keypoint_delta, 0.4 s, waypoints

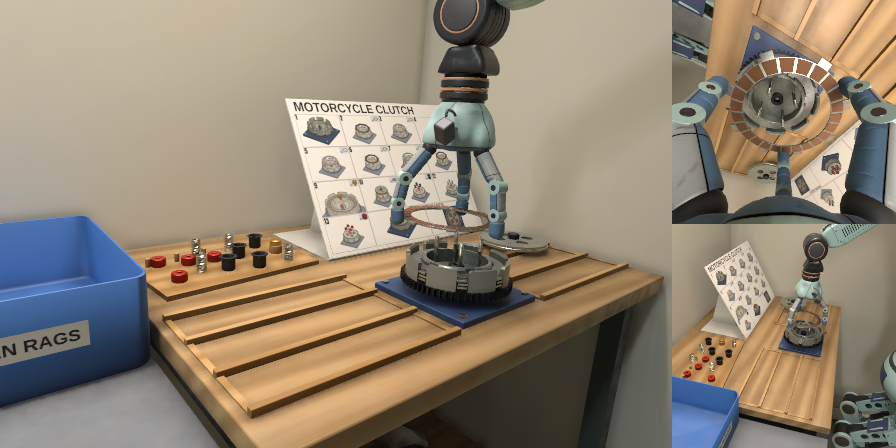R 161 140 634, -1 100 0, -57 0 82, 128, tips 0 -74 147, 62 35 147, -62 35 147. Base. Camera 258, 1 24 97, 100 -4 0

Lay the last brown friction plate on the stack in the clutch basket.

R518506508498500515506501484t500505501i493496501m508496502
